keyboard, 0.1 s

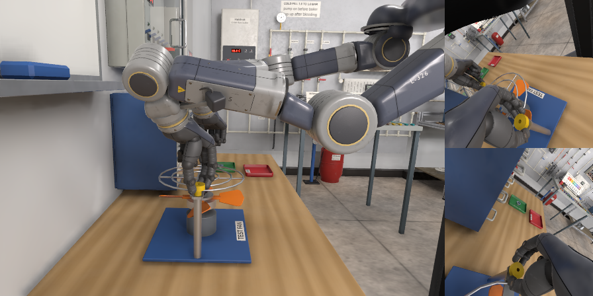R -45 193 806, 0 100 0, 23 0 97, 23, tips 15 27 124, 23 65 125, 6 65 125, -10 41 66, -21 39 60. L -42 193 568, 0 100 0, -49 0 -87, 24, tips 15 -27 124, 23 -65 125, 6 -65 126, -10 -40 66, -22 -39 59. Base. Camera 359, 0 21 98, 100 -2 0

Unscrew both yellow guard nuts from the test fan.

R> q11 x19 thumb 0 8 -3 index -1 -3 -1 middle 0 -4 -1 little 1 0 0 L> q12 x16 thumb 1 -5 -2 middle 0 5 -1
